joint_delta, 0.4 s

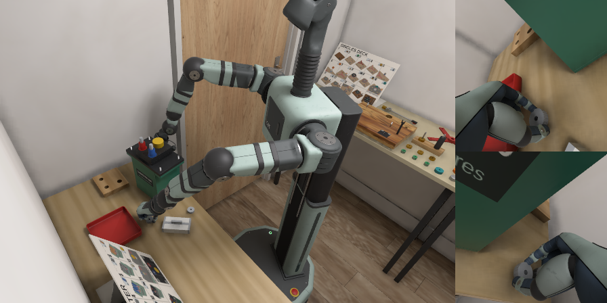R joints 105 9 -7 88 -11 19 -11, 566 -275 18, -1 0 -100, 100 3 -1, 13, tips 13 21 104, 12 55 106, 5 38 53, -9 36 47. L joints 96 3 26 73 2 6 -42, 591 42 15, 0 -1 -100, -83 56 -1, 12, tips 12 -22 105, 13 -57 105, 6 -37 57, -8 -35 50. Torso joints 829. Base. Camera 522 793 974, -21 -73 -65, -97 23 6

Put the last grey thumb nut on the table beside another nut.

R491500501490500499500487t501509498i501491498m500500500r500500500 L492497499490499497500488t502493498i501507498m500500500r500500500 B500500500
